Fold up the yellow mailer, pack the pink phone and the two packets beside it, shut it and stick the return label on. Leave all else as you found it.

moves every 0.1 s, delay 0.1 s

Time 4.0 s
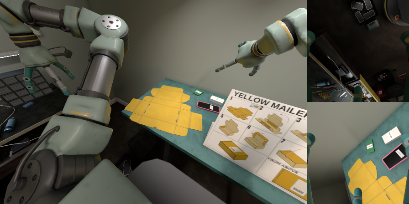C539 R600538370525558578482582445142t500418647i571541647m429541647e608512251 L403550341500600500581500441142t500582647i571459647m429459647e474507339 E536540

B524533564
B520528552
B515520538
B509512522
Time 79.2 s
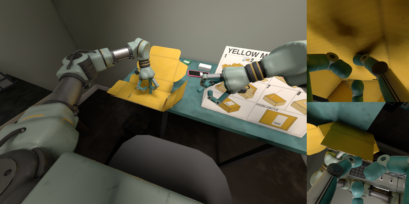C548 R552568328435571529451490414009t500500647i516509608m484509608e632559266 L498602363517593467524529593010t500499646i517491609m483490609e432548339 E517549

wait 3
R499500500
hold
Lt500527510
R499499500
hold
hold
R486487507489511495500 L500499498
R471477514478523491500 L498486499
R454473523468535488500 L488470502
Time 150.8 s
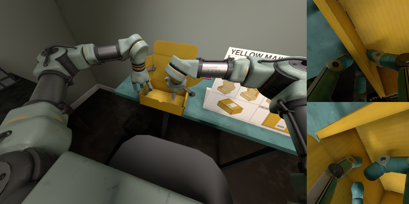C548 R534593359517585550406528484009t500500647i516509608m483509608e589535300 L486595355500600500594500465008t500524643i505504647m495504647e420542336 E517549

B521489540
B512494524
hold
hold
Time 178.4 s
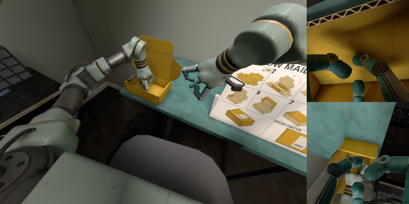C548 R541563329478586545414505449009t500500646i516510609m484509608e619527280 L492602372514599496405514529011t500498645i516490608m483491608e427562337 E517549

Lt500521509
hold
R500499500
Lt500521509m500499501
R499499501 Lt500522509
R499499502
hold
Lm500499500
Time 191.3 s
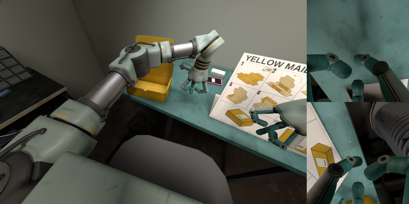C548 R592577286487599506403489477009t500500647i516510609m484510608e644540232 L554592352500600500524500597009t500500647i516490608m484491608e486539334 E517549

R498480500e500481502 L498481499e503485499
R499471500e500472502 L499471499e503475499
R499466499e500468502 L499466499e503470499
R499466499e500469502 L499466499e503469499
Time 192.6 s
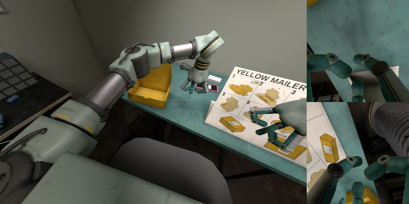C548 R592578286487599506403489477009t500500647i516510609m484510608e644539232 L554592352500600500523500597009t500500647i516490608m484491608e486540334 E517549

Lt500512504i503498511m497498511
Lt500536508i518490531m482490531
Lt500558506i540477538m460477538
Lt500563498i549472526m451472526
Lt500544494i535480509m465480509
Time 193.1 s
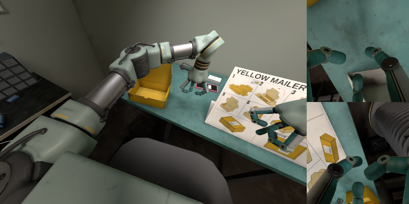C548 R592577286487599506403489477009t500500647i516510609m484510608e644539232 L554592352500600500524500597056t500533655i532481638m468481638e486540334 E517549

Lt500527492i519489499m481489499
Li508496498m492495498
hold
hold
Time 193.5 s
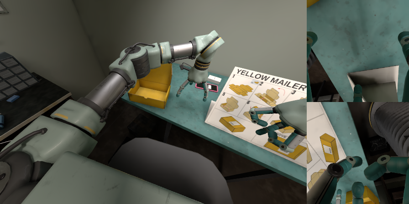C548 R592577286487599506403489477009t500500647i516510609m484510608e644539232 L554592352500600500523500597142t500580647i569460647m431460647e486540334 E517549

L497498499m499500500 B500500499
L495498499 B501499498
L492498500500499500500 B502498496
L490499500 B502498494
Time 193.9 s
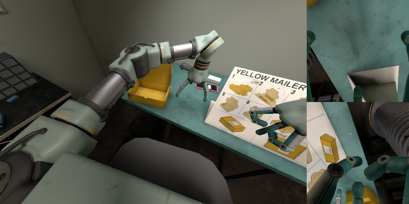C548 R592577286487599506403489477009t500500647i516510609m484510608e644539232 L554592352500600500524500597142t500583646i571459646m429459646e486540334 E517549

L488499501500498500500 B502498492
L484499500500498500500 B503497491
L480498500500497500500 B504496489
L478499501500497500500 B504495487
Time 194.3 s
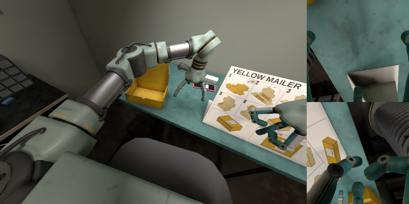C548 R592577286487599506403489477009t500500647i516510609m484510608e644539232 L551592352500600500522500598142t500582646i571459646m429459647e482540335 E517549

L476499501500496500500 B505495486
L474499501500496500500 B505495485
L471498500500496500500 B506494483
L468499500500496500500 B506493481
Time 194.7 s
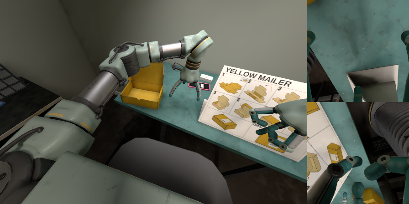C548 R592577286487599506403489477009t500500647i516510609m484510608e644539232 L544592353500600501518500598142t500582646i571459646m429459647e475541337 E517549

L467498500500495500500 B507493480
L465499500499495500500 B507493479
L463498499499494500500 B507493478
L460499499499494500500 B507492477
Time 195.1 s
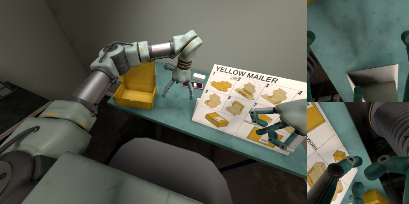C548 R593577286487599506403489477009t500500647i516510609m484510608e644539232 L534592353500600501513499599142t500582646i571459646m429459647e465541340 E517549

L459499497500494500500 B508492476
L458499497500494500500 B508491476
L458499496500494500500 B508491475
L456499496500494500500 B508491474
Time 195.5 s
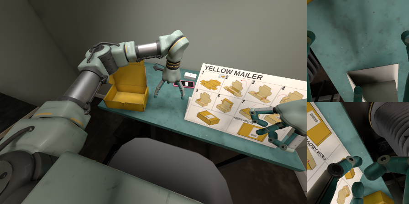C548 R593577286487599506403489477009t500500647i516510609m484510608e644539232 L522592353500600500507500600142t500582646i571459646m429459647e453542341 E517549

L456498494500494500500e458506497 B509491473
L455499494500493500500e460508496 B509491474
L455499493500493500500 B509490474
L455499493500493500500 B509491473
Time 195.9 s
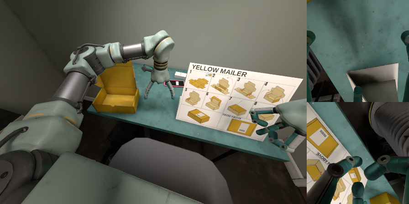C548 R593577286487599506403489477009t500500647i516510609m484510608e644539232 L508592351500600500500500600142t500582646i571459646m429459647e439544340 E517549

L455499491500493500500 B509491473
L455499490499493500500 B508491473
L455499490499493500500 B508490474
L456499489499494500500 B508491474
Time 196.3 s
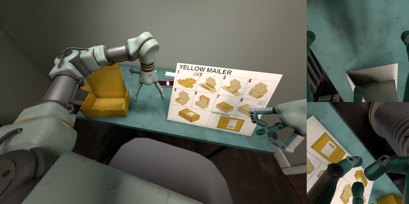C548 R593578286487599506403489477009t500500647i516510609m484510608e644539232 L494593349500600501492499600142t500582646i571459646m429459647e426546337 E517549

L458498489500494500500 B509491475
L459499489500494501500 B508491475
L461499488500494501500 B508491476
L463499487500494501500 B508492477
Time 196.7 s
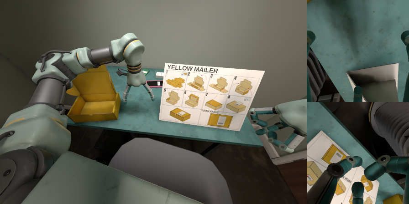C548 R593578286487599506403489477009t500500647i516510609m484510608e645539232 L481592346500600500485500599142t500582646i571459646m429459647e413546333 E517549

L464498487500494500500 B508493478
L465499488500494500500 B507493479
L466499488500495500500 B506493480
L469499487500495500500 B506493481
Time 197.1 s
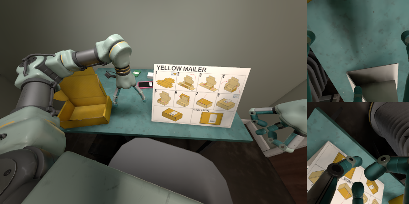C548 R593578286487599506403489477009t500500647i516510609m484510608e644539232 L470592342500600500479500598142t500582646i571459646m429459647e402547327 E517549

L472499488500496500500 B506494482
L475499489500496500500 B505495484
L477499490499496500500 B505495486
L478499490 B504495487
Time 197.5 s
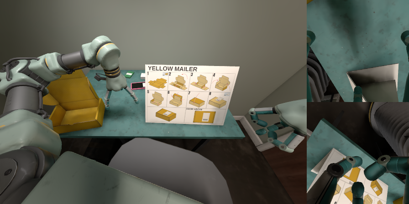C548 R593578286487599506403489477009t500500647i516510609m484510608e644539232 L461592339500600501474499596142t500582646i571459646m429459647e394547321 E517549

L481499491500497500500 B504496488
L484499492500498500500 B503497490
L487499493500498500500 B503497492
L489499495500498500500 B502498494
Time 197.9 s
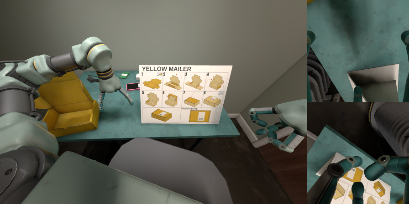C548 R593578286487599506403489477009t500500647i516510609m484510608e644539232 L454592336500600500470500596142t500582646i571459646m429459647e388547316 E517549

L492499496 B501499496
L494499497 B501499498
hold
hold
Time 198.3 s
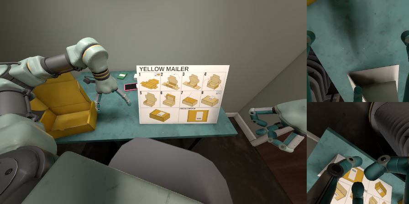C548 R593578287487599506403489477009t500500647i516510609m484510608e645539232 L452593335500600500469500595142t500582646i571459646m429459647e386547314 E517549

hold
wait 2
Le501496500
Re500499501 Le500489499
Le499482498
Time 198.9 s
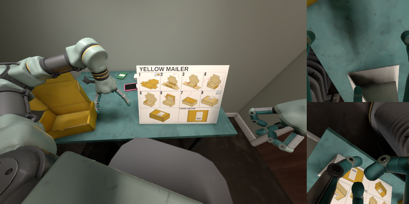C548 R593578287487599506403489477009t500500647i516510609m484510608e645539232 L451593335500600500469500595142t500582646i571459646m429459647e386547313 E517549

Le500479498
Le500480498
Le501478498
Le500477497
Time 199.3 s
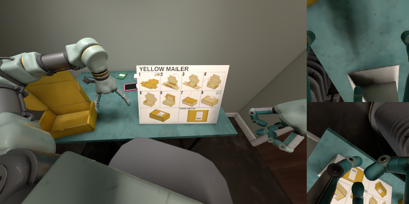C548 R593578287487599506403489477009t500500647i516510609m484510608e645539232 L451593335500600500469500595142t500582646i571459646m429459647e385541312 E517549

Le501477497
Le502476497
Le502477497
Le503476497
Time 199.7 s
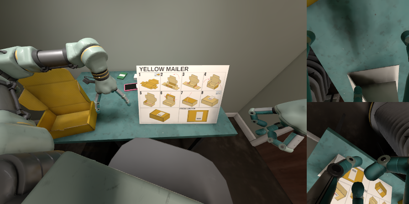C548 R593578287487599506403489477009t500500647i516510609m484510608e645539232 L451593335500600500469500595142t500582646i571459646m429459647e385534311 E517549

Le504475497
Le506476498
hold
hold
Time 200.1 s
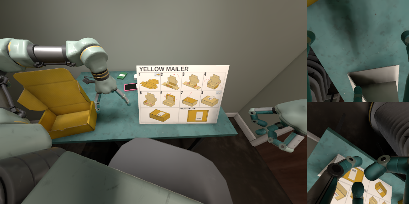C548 R593578287487599506403489477009t500500647i516510609m484510608e645539232 L451593335500600500469500595142t500582646i571459646m429459647e386526310 E517549

hold
hold
L505500517501501500500t500497500i497501500m502501500
L511502534501502500500t500488500i490505500m510505500
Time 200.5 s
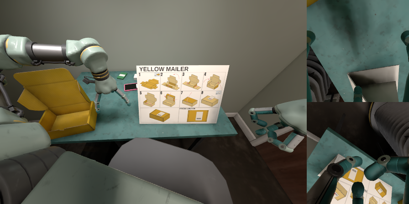C548 R593578287487599506403489477009t500500647i516510609m484510608e645539232 L451593335500600500469500595142t500582646i571459646m429459647e386524310 E517549

L516503550501503500500t500487500i489506500m510506500
L517504556501503500500t500491500i494504500m507504500
L517504557502504500500t500496501i492505502m507504502e536495528
L517504557502504500500t500503500i499501500m502501500e538495527
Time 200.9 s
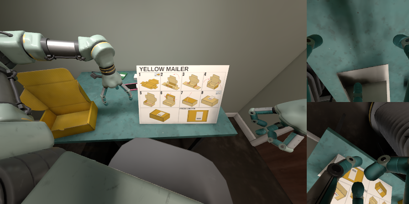C548 R593578287487599506403489477009t500500647i516510609m484510608e645539232 L455594348500600501471499596124t500570647i560465647m439465647e393523316 E517549

L517503556503504500500t500501500
L517503557503503501500t500499499i501499499
L517503557503503501500t500490501i487507501m511507501
L517503557502503501500t500498500i500500499m500500499
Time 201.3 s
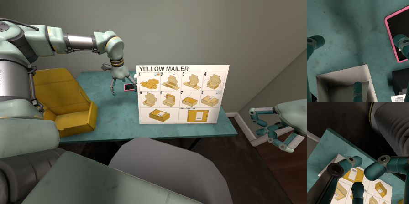C548 R593578286487599506403489477009t500500647i516510609m484510608e645539232 L461595366499600502475498597121t500570647i559466647m441466647e405521324 E517549

L517504557502504500500i502499499m498499499
L516504553502504500500i507496499
L511502538
L506500521
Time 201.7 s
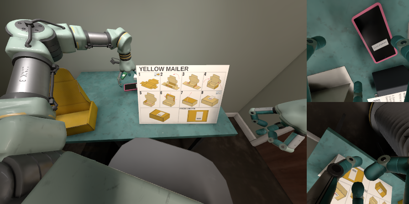C548 R593578286487599506403489477009t500500647i516510609m484510608e644539232 L466597384499600504479496598118t500567647i557467647m442467647e419524332 E517549

hold
hold
hold
hold
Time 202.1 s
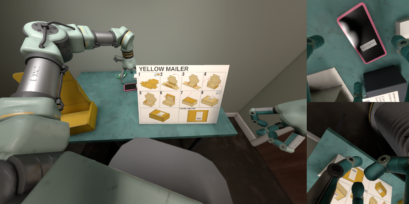C548 R593578286487599506403489477009t500500647i516510609m484510608e644539232 L468597390499600505480495598120t500568647i559466647m441466646e423525334 E517549

L499517502
L499533504
L499546504
L499546504
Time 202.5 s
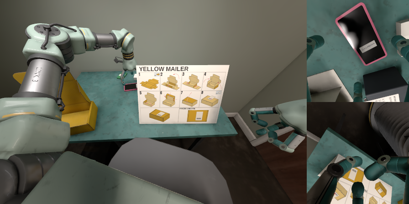C548 R593578286487599506403489477009t500500647i516510609m484510608e644539232 L468601391499600505480495598120t500568647i559466647m441466646e424527334 E517549

L500542502
L499535500
L500523499
hold
